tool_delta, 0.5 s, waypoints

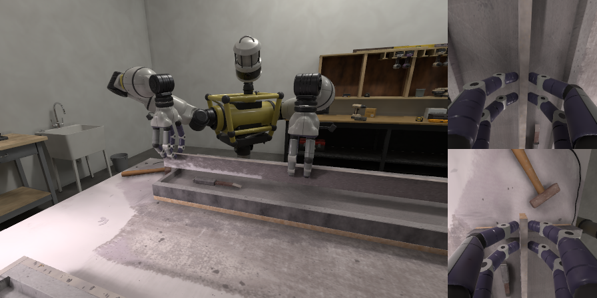R -275 335 1035, 1 100 7, 36 -7 93, 20, tips 29 -20 234, 29 26 235, -29 25 235, -29 -20 234. L 298 356 821, -5 100 -8, -35 -9 -93, 21, tips 29 24 231, 29 -22 232, -29 -23 232, -29 23 234. Camera 488, -1 30 95, 100 3 0

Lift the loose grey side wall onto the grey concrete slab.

R502505429518498500559t500468501i500527499m500527499r500467501 L497491431480503500552t500528503i500470503m500470502r500530500
